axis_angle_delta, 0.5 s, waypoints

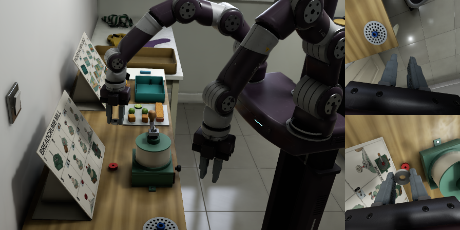R 550 -203 180, 1 -1 -100, -91 41 -1, 30. L 396 248 251, -1 0 -100, -71 70 1, 23. Base. Camera 788 969 869, -31 -82 -48, -94 32 7

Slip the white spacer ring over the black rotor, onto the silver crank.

right position: -1.4 1.4 7.1; rotation: 0.02 0.15 -0.99 2.1; gripper: 0.0
left position: 0.0 0.0 0.0
base: 0.0 0.0 0.0
